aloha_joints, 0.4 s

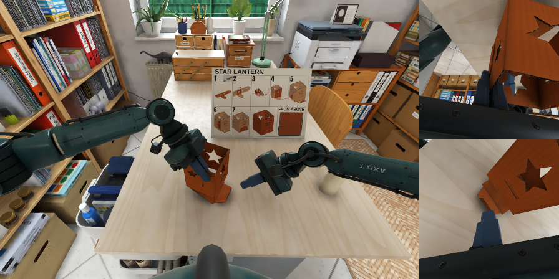R joints 67 52 -91 100 -70 40 70, 453 -104 77, 8 71 -70, 63 51 58, 0. L joints 72 31 -80 91 106 -72 119, 432 13 143, -25 -53 -81, 90 -43 0, 3. Torso joints 354. Base. Camera 114 1 550, 76 1 -66, 1 -100 0
[1.263, 0.537, -1.390, 1.596, 1.849, -1.262, 2.074, 0.03, 1.172, 0.911, -1.581, 1.747, -1.220, 0.704, 1.220, 0.00, 0.354, 0.000, 0.000, 0.000]

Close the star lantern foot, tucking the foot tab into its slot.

[1.175, 0.561, -1.385, 1.530, 1.855, -1.231, 1.941, 0.00, 1.030, 0.933, -1.557, 1.801, -1.358, 0.508, 0.780, 0.00, 0.354, 0.000, 0.000, 0.000]
